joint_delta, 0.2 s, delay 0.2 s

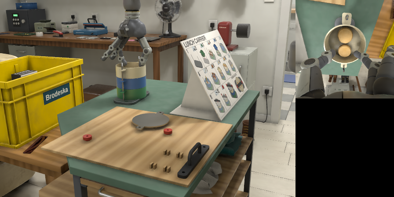R joints 12 60 9 55 -29 75 -30, 788 -96 154, 3 0 -100, 100 9 3, 55, tips 0 -40 176, 30 122 159, 0 38 178, -30 116 164. Torso joints 758. Base. Camera 59 1044 415, 48 -83 -30, -87 -50 -2

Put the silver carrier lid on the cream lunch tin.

R492464500526500512505502t500498500i500503497m500502500r500507494 B500500500
